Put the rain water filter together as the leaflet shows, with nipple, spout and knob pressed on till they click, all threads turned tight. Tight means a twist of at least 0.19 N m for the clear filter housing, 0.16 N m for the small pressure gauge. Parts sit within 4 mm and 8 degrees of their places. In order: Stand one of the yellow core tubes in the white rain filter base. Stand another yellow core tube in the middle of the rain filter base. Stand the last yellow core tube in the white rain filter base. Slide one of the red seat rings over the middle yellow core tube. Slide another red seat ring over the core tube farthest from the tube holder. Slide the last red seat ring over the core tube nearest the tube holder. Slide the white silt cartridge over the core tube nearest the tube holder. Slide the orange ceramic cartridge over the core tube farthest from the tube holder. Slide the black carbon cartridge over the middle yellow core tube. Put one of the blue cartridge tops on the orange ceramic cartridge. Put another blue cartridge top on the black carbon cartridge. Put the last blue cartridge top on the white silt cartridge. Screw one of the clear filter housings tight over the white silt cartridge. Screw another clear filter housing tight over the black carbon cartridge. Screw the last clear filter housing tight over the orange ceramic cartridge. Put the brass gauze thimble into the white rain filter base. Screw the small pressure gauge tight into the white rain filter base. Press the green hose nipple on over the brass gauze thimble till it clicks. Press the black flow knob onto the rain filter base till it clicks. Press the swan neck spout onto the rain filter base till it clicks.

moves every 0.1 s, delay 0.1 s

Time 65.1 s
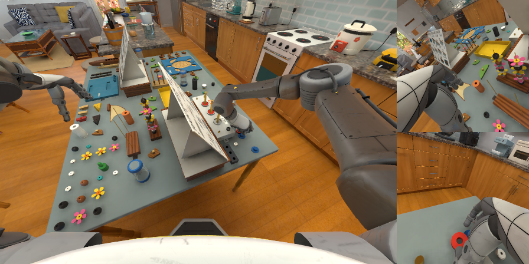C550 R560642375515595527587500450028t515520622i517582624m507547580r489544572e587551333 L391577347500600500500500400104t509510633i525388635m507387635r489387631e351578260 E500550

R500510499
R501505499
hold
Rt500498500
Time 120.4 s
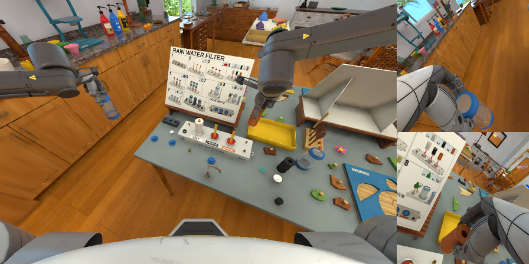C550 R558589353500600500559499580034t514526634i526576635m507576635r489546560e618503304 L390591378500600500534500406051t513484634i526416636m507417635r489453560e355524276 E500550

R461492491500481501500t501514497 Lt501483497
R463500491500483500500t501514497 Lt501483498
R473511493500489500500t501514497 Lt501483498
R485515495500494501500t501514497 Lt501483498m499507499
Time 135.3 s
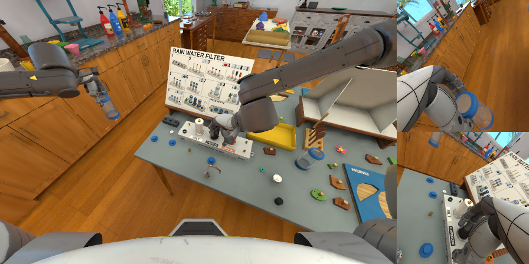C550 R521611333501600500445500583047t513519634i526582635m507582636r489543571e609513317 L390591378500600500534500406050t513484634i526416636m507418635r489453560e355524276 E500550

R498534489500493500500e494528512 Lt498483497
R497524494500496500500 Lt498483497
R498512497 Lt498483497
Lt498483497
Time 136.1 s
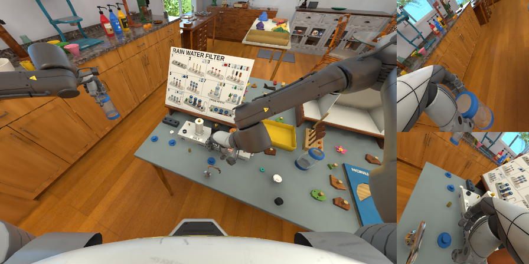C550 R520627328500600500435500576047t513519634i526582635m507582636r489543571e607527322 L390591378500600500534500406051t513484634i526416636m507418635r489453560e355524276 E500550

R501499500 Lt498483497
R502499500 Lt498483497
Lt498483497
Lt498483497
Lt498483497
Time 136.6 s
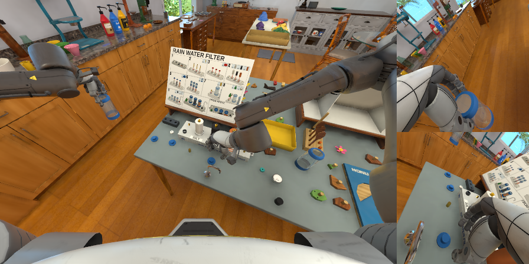C550 R520627328500600500435500576047t513519634i526582635m507582636r489543571e608527322 L390591378500600500534500406051t513484634i526416636m507418635r489453560e355524276 E500550

R500500499t500502500i500499500m500498500 Lt498483497
R496508498t501505500i500496500m500495500 Lt498483497
R491519498t501505500i500495500m500494500 Lt498483497
R490527499t501505500i500495500m500494500 Lt498483497
R493529499t500501500i500499500m500499499 Lt498483497
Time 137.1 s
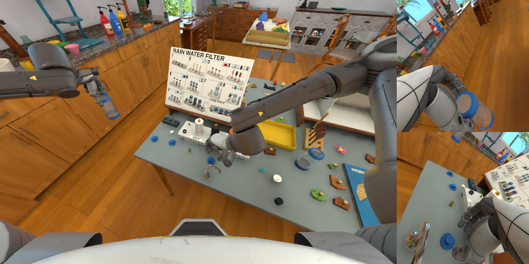C550 R517632328500600500435500576038t514523634i526578635m507577636r489543571e605531324 L390591378500600500534500406050t513484634i526416636m507418635r489453560e355524276 E500550

R497524498t500506499i499497500m500497499r500500499 Lt498483497
R500517498t500502500i500498500m500499500r500500501 Lt498483497
R501509499t500503500m500498500r500500501 Lt498483497
Rt500499500m500501500 Lt498483497
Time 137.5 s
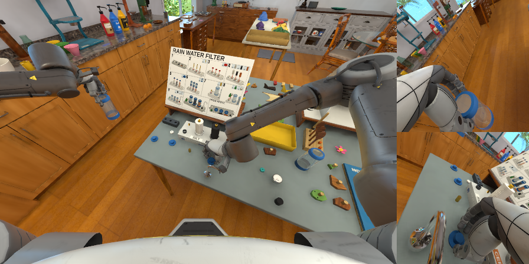C550 R516642328500600500435500576031t515527634i525575635m507574635r489543571e603541327 L390591377500600500534500406050t513484634i526416636m507418635r489453560e355524275 E500550

Lt498483497
Rm500501500 Lt498483497
Rt500501500i500499500m500499500 Lt498483497
Rt501504500i500496500m500496500 Lt498484497
R501500499i500495500m500496500 Lt498484497
Rt501504500i500495500m500495500 Lt498483498
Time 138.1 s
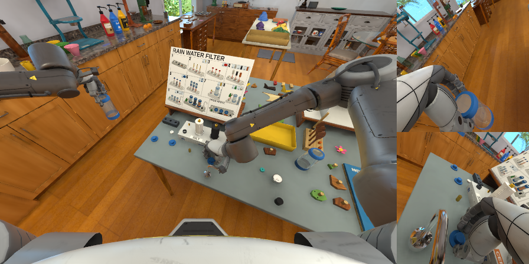C550 R516642328500600500435500576029t515528634i526573635m507574635r489543572e603542327 L390591378500600500534500406051t513484634i526416636m507418635r489453560e355524276 E500550

Rt500503500i500495500m500495500 Lt498483498
Rt500503500i500495500m500495500 Lt498483498
Rt500503500i500495500m500495500 Lt498483497
Rt500503500i500495500m500495500 Lt498483497
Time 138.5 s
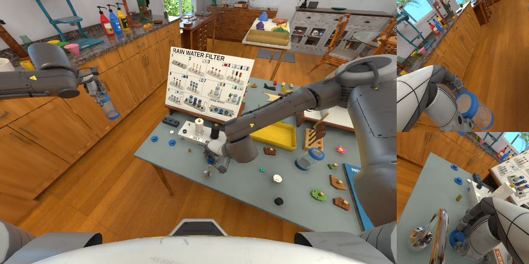C550 R516642328500600500435500576018t516532634i526567635m507567635r489543572e603543327 L390591378500600500534500406051t513484634i526416636m507418635r489453560e355524276 E500550

Rt500499500i499500500m500495500 Lt498483497
Rt500503499i499498499m500499499r500500499 Lt498483497
R501499499t501509498i499497499m500499499r500500497 Lt498483497
R503490500500501500500t501508498m500500499 Lt498483497
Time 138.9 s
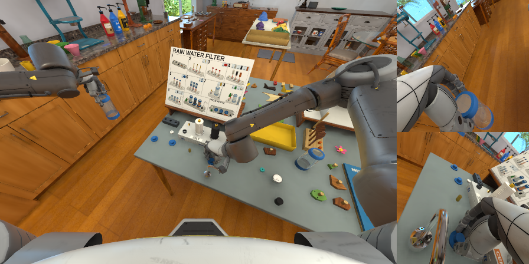C550 R516642328500600500435500576017t515531634i525565636m507564636r489543571e603542327 L390591378500600500534500406051t513484634i526416636m507418635r489453560e355524276 E500550

R506477502500502500500t501507499i500496499m500498499r500500497e504477496 Lt498484497
R511464507500505500500t500505499r500500497e510465491 Lt498484497
R516455512500508500500t500505499m500497499r500500497e515458485 Lt498483497
R520451515500510500500t500507498r500500497e517453480 Lt498483498
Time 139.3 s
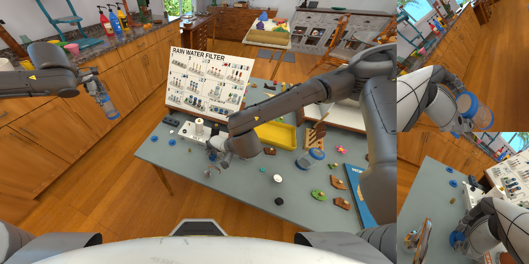C550 R518633330500600500438500578015t516533634i526565636m507565635r489544567e605534325 L390591377500600500534499406051t513484634i526416636m507418635r489453560e355524275 E500550

R521451516500511500500t501508498i499495498m500496498r500501497e517454477 Lt498483498
R523452517500511500500t501508498r500501497e518459473 Lt498483498
R525454519500511500500t501508498r500501497e519464471 Lt498483497
R529461524500511500500t501508498r500501498 Lt498483497
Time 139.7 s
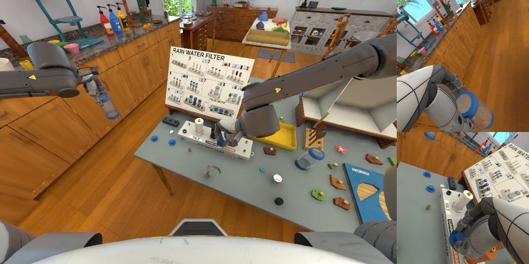C550 R527612337500600500451500587014t516534634i526564635m507564635r489544563e613515314 L390591378501600500534500406051t513484634i526416636m507418635r489453560e355524276 E500550

R533470527500510500500t501508498r500501498 Lt498483497
R528491522500507500500 Lt498484497
R518511514500504500500 Lt498484497
R509516506 Lt497483497
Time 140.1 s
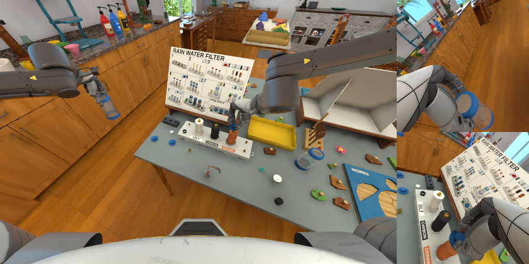C550 R539601347499600500464499593014t516534634i526564635m507564635r489546561e622507303 L390591378500600500534500406051t513484634i526416636m507418635r489453560e355524276 E500550

Lt497483497
Lt497483498
Lt497483498
Lt497483497
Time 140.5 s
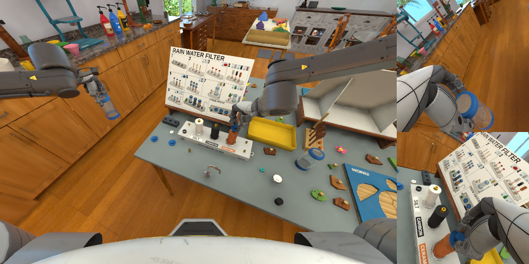C550 R541605349500600500465500594014t516534634i526564635m507564635r489546561e622510304 L390591377500600500534500406051t513484634i526416636m507418635r489453560e355524275 E500550

Lt497483497
R501501500 Lt497483497
R500504500 Lt497484497
R500506499 Lt497484497
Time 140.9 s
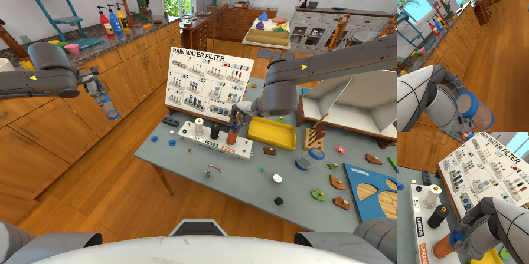C550 R541605349500600500465500594014t516534634i526564635m507564635r489546561e622510304 L390591378500600500534500406051t513484634i526416636m507418635r489453560e355524276 E500550

R500505499 Lt497483497
R501505499 Lt497483497
R501505499 Lt497483497
R501505498 Lt497483497
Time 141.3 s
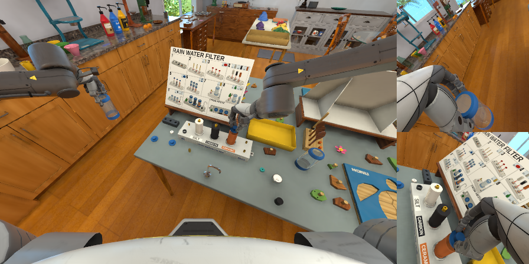C550 R541608349500600500465500594014t516534634i526564635m507564635r489546561e622512305 L390591378500600500534500406051t513484634i526416636m507418635r489453560e355524276 E500550

R501505499 Lt497484498
R501505499 Lt497484498
Lt497483497
Lt497483497
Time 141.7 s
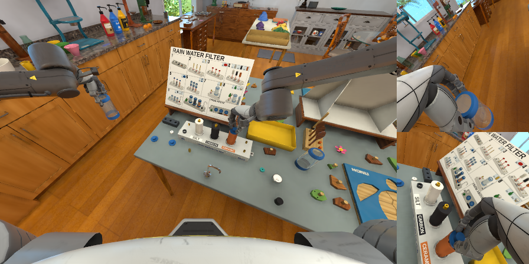C550 R541610349500600500465500594014t516534634i526564635m507564635r489546561e622513306 L390591378500600500534500406051t513484634i526416636m507418635r489453560e355524276 E500550

Lt497483497
Lt497483497
Rt501505499i499497500m500498500r500501500 Lt497483497
Rt500501500i500499500m500499500r500501500 Lt497483497
R500499499t500499500i500501500m500501500r500499500 Lt497483497
Rr500499500 Lt497483497
Rt500499500i500501500m500501500 Lt497483497
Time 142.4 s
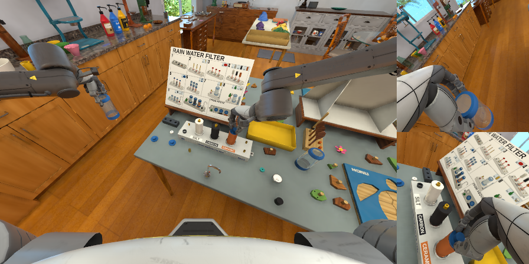C550 R541610349500600500465500594016t516532634i526565636m507565635r489546561e622513307 L390591378500600500534500406051t513484634i526416636m507418635r489453560e355524276 E500550

Ri500501500m500501500 Lt497483497
R499496499t499496500i500505500m500504500 Lt497483497
R494489499500501500500t499494500i500508500m500508500r500499504 Lt497483497
R483483499t499495500r500499506e483490509 Lt497483497
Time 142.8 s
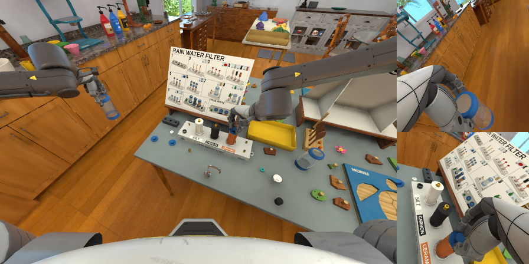C550 R540609349500600500465500594023t515529634i526569636m507568635r489545561e621513307 L390591378500600500534500406051t513484634i526416636m507418635r489453560e355524276 E500550

R465482500500502500500t500498500r500499506e468488521 Lt497483497
R452485501500503500500m500502500r500499506e457491530 Lt497483497
R447491502500503500500i499501500r500499505e450498533 Lt497483497
R446497501500503500500e447501532 Lt497483497
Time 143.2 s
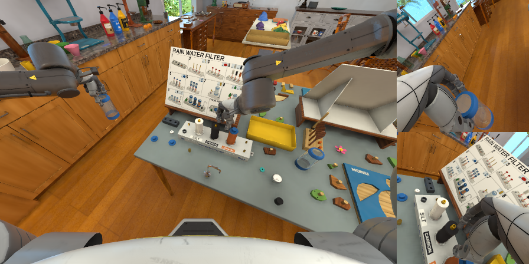C550 R524603350500600500469500595032t515526634i526574636m507574635r489543569e610508314 L390591378500600500534500406051t513484634i526416636m507418635r489453560e355524276 E500550

R447503501501504500500e444506530 Lt497483497
R448509500501504501500e443511527 Lt497483497
R449515500500504501500 Lt497483497
R450519501500504501500 Lt497483497
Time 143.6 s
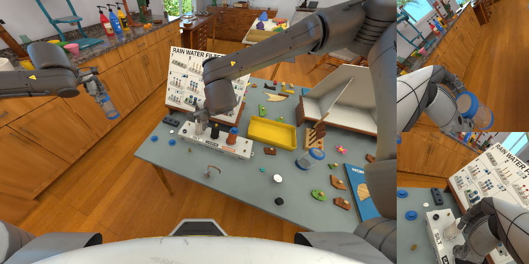C550 R501605351500600500474500597032t515526634i525575636m507575635r489543571e586510327 L390591377500600500534500406051t513484634i526416636m507418635r489453560e355524275 E500550

R452522501501504501500 Lt497483497
R453525501501503500500 Lt497483497
R455528501501503500500 Lt497483497
R460528501501503501500 Lt497483497
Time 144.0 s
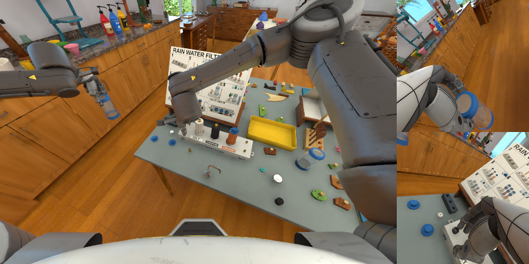C550 R480615351501600499479501598032t515526634i525575636m507575635r489543571e563519334 L390591377500600500534500406051t513484634i526416636m507418635r489453560e355524275 E500550

R471527502 Lt497484497
R483522503 Lt497484497
R493512502 Lt497483497
R500503500 Lt497483498
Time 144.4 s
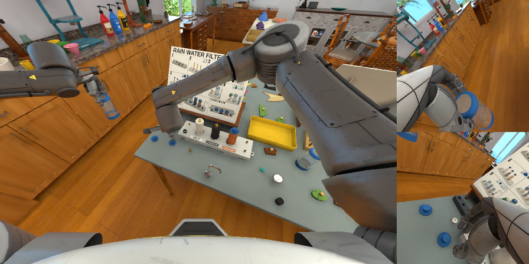C550 R468626352500600500482500598032t515526634i525575636m507575635r489543571e548530336 L390591377500600500534500406051t513484634i526416636m507418635r489453560e356524275 E500550

Lt497483498
Lt497483498
R499503501 Lt497483497
R495513505500501500500 Lt497483497
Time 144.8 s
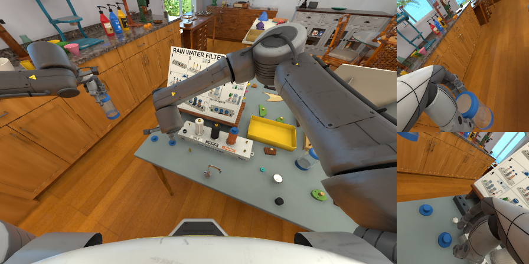C550 R468626353500600500482500598032t515526634i525575636m507575635r489543571e547531336 L390591377500600500534500406051t513484634i526416636m507418635r489453560e355524276 E500550

R493523506 Lt497483497
R494528505 Lt497483497
R496526502 Lt497483497
R500520500 Lt497483497
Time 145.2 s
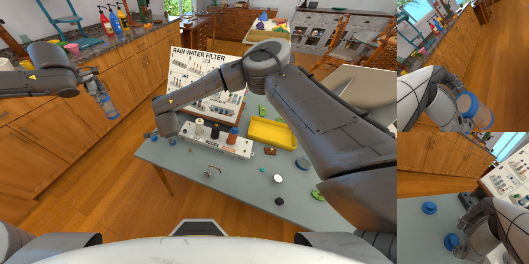C550 R465637355500600500482500598032t515526634i525575636m507575635r489543571e544538336 L390591377500600500534500406051t513484634i526416636m507418635r489453560e355524275 E500550

R501512499 Lt497483497
R501505499 Lt497484497
Lt497484497i499510498
Lt497483497
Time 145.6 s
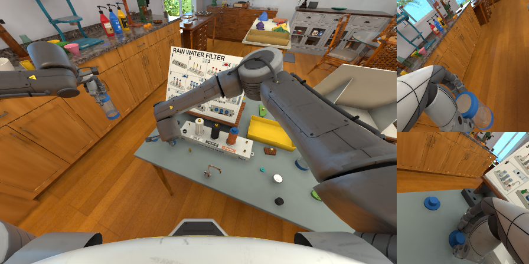C550 R465642355500600500482500598032t515526634i525575636m507575635r489543571e542542336 L390591377500600500534500406051t513484634i526416636m507418635r489453560e355524275 E500550

Lt497483498
Rt501504500i500497500m500497500 Lt497483498i499509499
R501499499t501506500i500494500m500495500 Lt497483498
R501500499m500495500 Lt497483498
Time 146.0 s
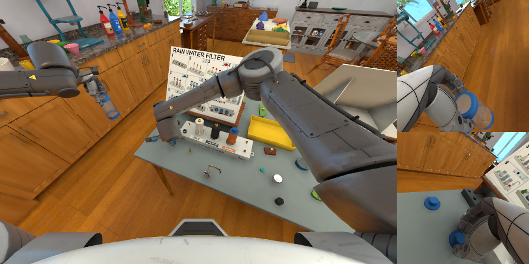C550 R465642355500600500482500598028t515528634i525573636m507573635r489543571e542542336 L390591377500600500534500406051t513484634i526417635m507418635r489453560e355524275 E500550

Rt501505500i500494500m500495500 Lt497483498
Rt501504500i500494500m500495500 Lt497483497
Rt501504500i500494500m500495500 Lt497483497
Rt500499500i500499500m500495500 Lt497483497
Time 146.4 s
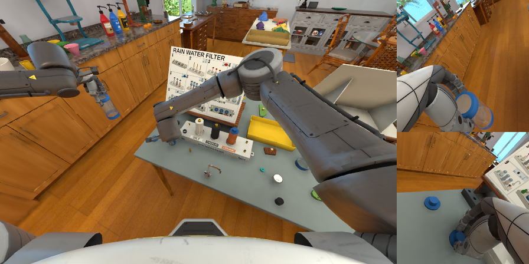C550 R465642355500600500482500598017t516533635i526566636m507567635r489543571e542543336 L390591377500600500534500406051t513484634i526416636m507418635r489453560e355524275 E500550

Rt500503499i500497499m500499499 Lt497483497
R502495499t501508498i500496499m500498499r500500499 Lt497483497
R504484499t501509498m500499499r500500497 Lt497483497
R508471499t501508498i499496499m500498499 Lt497483498
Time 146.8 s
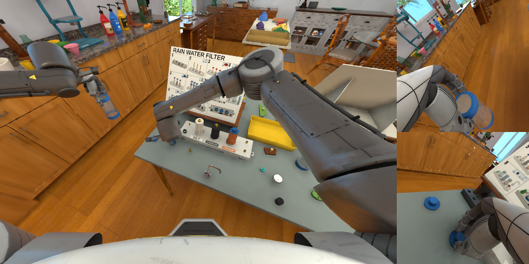C550 R465640355500600500482500598016t516533634i526565636m507566635r489543570e542542336 L390591377500600500534500406051t513484634i526416636m507418635r489453560e355524275 E500550

R516460500i499495498m500497499r500500497 Lt497483498
R523455500t501508498r500500497 Lt497483498
R529455500r500500497 Lt497483497
R534458500t501510497i499494498m499496498r500501497 Lt497483497
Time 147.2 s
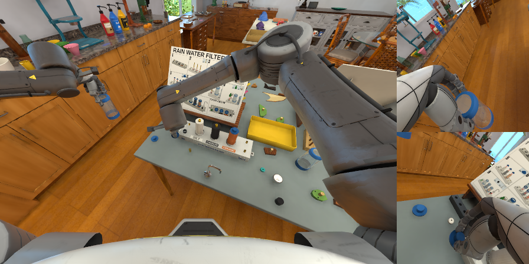C550 R472624355500600501482499598015t516534634i526565636m507566635r489543566e550530336 L390591377501600500534500406051t513484634i526416636m507418635r489453560e355524275 E500550

R539462500t501510497r500501497 Lt497483497
R543465500r500501497 Lt497483497
R545469500t501509498 Lt497483497
R547474500t501509498r500501498 Lt497483497
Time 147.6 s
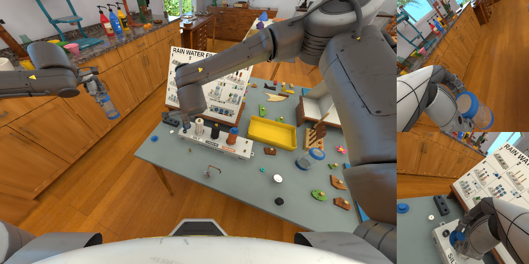C550 R489608356499600501482499598014t516534634i526565636m506565635r489544562e568517333 L390591377501600500534500406051t513484634i526416636m507418635r489453560e355524275 E500550

R550478501e548482482 Lt497483498
R552483501e549486480 Lt497483498
R553490500r500502499e549493479 Lt497483497
R548500500e543499481 Lt497483497
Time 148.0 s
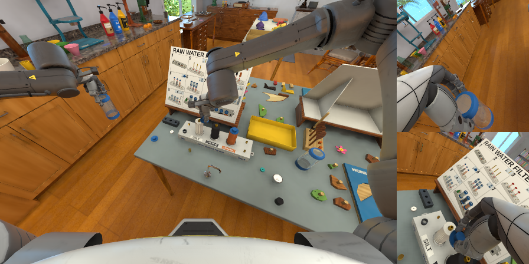C550 R510600357499600501482499598014t516534634i526565636m506565635r489545561e589509325 L390591377501600500534500406051t513484634i526416636m507418635r489453560e355524275 E500550

R532512500 Lt497483497
R516517500 Lt497483497
R505511500 Lt497483497
Lt497483498
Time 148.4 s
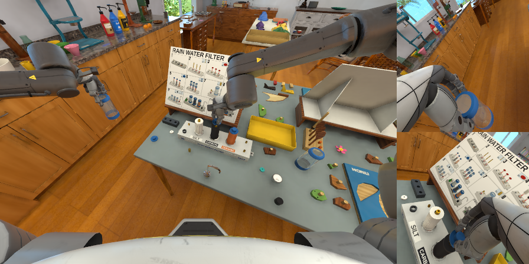C550 R521604357500600500482500598014t516534634i526565636m506565635r489547560e601510320 L390591378500600500534500406051t513484634i526416636m507418635r489453560e355524275 E500550

Lt497483498
Lt497483498
Lt497483497
Lt497483497
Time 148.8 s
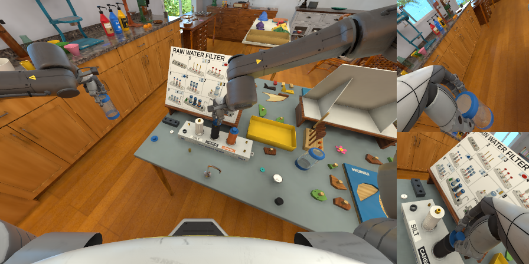C550 R521605357500600500482500598014t516534634i526565636m506565635r489547560e601511321 L390591377500600500534500406051t513484634i526416636m507418635r489453560e355524275 E500550

R500502499 Lt497483497
R500505499 Lt497483497
R501505498 Lt497483497
R501504498 Lt497483497
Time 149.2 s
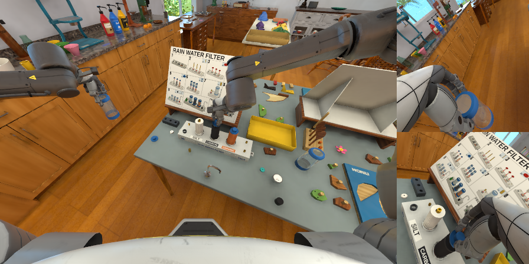C550 R521606357500600500482500598014t516534634i526565636m506565635r489547560e601512321 L390591377500600500534500406051t513484634i526416636m507418635r489453560e355524275 E500550

R501505499 Lt497483498
R501505499 Lt497483498
R501505499t501510497i498494498m501498499 Lt497483498
R501505499 Lt497483497
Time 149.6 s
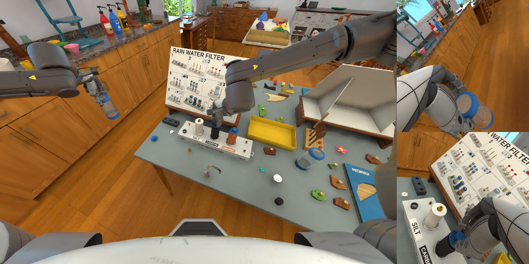C550 R521608357500600500482500598014t516534634i526565636m506565635r489547560e601513322 L390591377500600500534500406051t513484634i526416636m507418635r489453560e355524275 E500550

R501504499 Lt497483497
Rt501509498 Lt497483497m501506499
Lt497483497
Lt497483497
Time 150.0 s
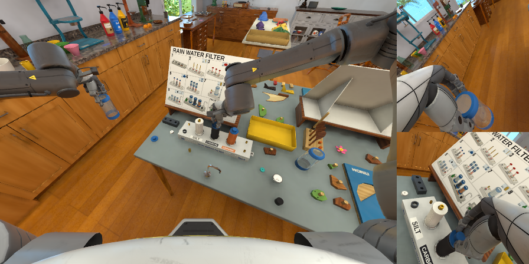C550 R521610357500600500482500598015t516534634i526565636m507565635r489547560e600515322 L390591377500600500534500406051t513484634i526416636m507418635r489453560e355524275 E500550

Rt501508498 Lt497483497
Rt500503499i499498499m500499500 Lt497483497
R501499499t500499500i500501500m500501500 Lt497483497m499507498
Lt497483497
Ri500501500m500501500 Lt497483497
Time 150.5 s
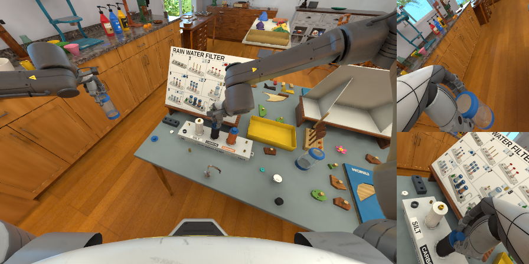C550 R521610357500600500482500598016t516533634i526566636m507566635r489547560e600515322 L390591377500600500534500406051t513484634i526416636m508417635r489453560e355524275 E500550

Rt500499500i500501500m500501500 Lt497483497
R501498499t500498500i500502500m500503500 Lt497483497
R498493499t499494500i500507500m500506500r500499502 Lt497483497
R492488499i500507500m500507500r500497506 Lt497483498
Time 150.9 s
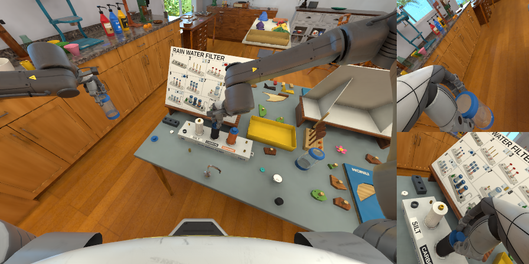C550 R521610357500600500482500598020t515532634i526568636m507568635r489547560e600514322 L390591377500600500534500406051t513484634i526416636m507418635r489453560e355524275 E500550

R477487499r500497507 Lt497483498
R462490499r500498507 Lt497483497
R452494500r500499505 Lt497483497
R450498500e452502517 Lt497483497
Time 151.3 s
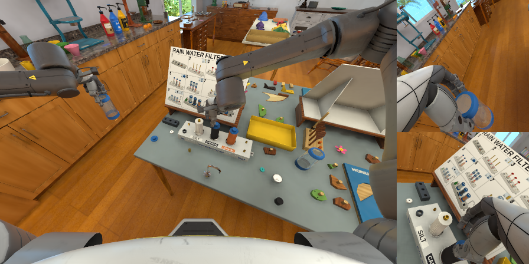C550 R511605357500600500482500598031t515527634i526574636m507575635r489544568e592512326 L390591378500600500534500406051t513484634i526416636m507418635r489453560e355524276 E500550

R451501500r500500502e451505515 Lt497483497
R452504499e452510513 Lt497483497
R452508499e453513511 Lt497483497
R453510500 Lt497483498
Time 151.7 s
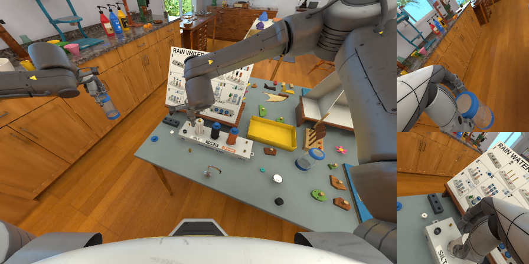C550 R490606358500600500483500598032t515526634i526574636m507575635r489543571e572514332 L390591377500600500534500406051t513484634i526416636m507418635r489453560e355524275 E500550

R453513500 Lt497483498
R453515500 Lt497483497
R454517500 Lt497483497
R455518500 Lt497483497
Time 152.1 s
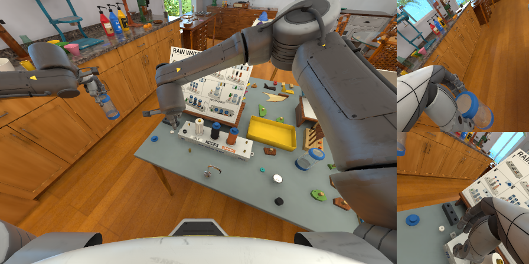C550 R469612358501600499483501598032t515526634i526574636m507575635r489543571e551521334 L390591377500600500534500406051t513484634i526416636m507418635r489453560e355524275 E500550

R456519500m499500500 Lt497483497
R457520501 Lt497483497
R466521502 Lt497483497
R478520502 Lt497483498
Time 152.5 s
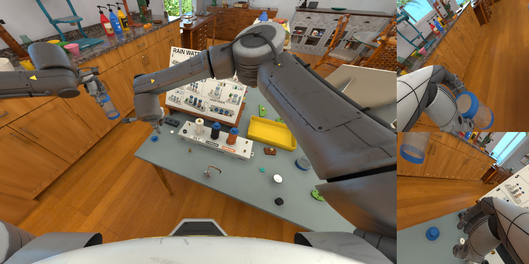C550 R449620358501600499483501598032t515526634i526574636m507575635r489543571e532531333 L390591377500600500534500406051t513484634i526416636m507418635r489453560e355524276 E500550

R491513502 Lt497483498
R499505501 Lt497483497
Lt497483497
Lt497483497
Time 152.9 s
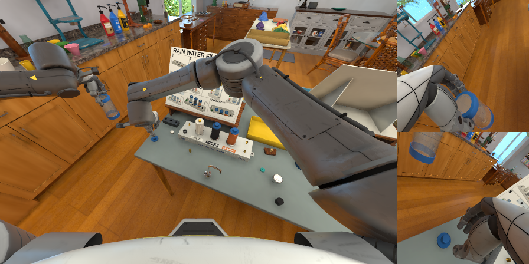C550 R443627359500600500482500598032t515526634i526574636m506575635r489543571e526537331 L390591377500600500534500406051t513484634i526416636m507418635r489453560e356524276 E500550

R501499499 Lt497483497
R496508502 Lt497483497
R492519504500499500500 Lt497483497
R492526504 Lt497483498
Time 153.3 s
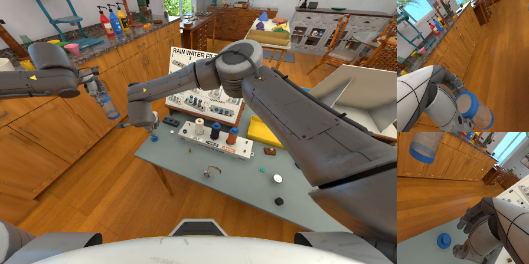C550 R442628360500600500482500598032t515526634i526574636m506575635r489543571e525538331 L390591377500600500534500406051t513484634i526416636m507418635r489453560e355524276 E500550

R495528503 Lt497483498
R498523501 Lt497483497
R500516499 Lt497483497
R501508498 Lt497483497
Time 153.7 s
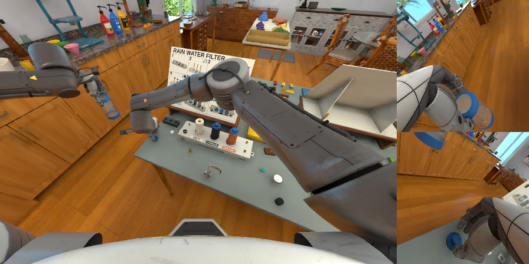C550 R439639361500600500482501598032t515526634i526574636m506575635r489543571e521547330 L390591377500600500534500406051t513484634i526416636m507418635r489453560e356524275 E500550

Lt497483497
Lt497483497
R501499499 Lt497483497
Rt500502500i500498500m500499500 Lt497483498
Rt501505500i500494500m500496500 Lt497483498
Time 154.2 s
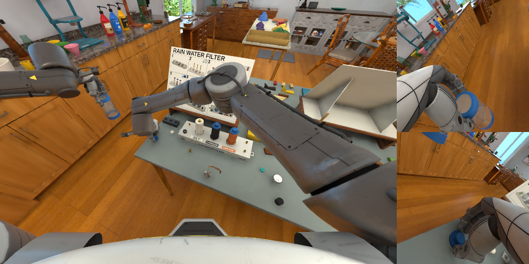C550 R439642361500600500482500598032t515526634i526574636m506575635r489543571e521549329 L390591377500600500534500406051t513484634i526416636m507418635r489453560e355524276 E500550

R501500499t501506500i500494500m500495500 Lt497483498
Rt501505500i500494500m500495500 Lt498483497
Rt501505500i500494500m500495500 Lt498483497
Rt501505500i500494500m500495500 Lt498483497
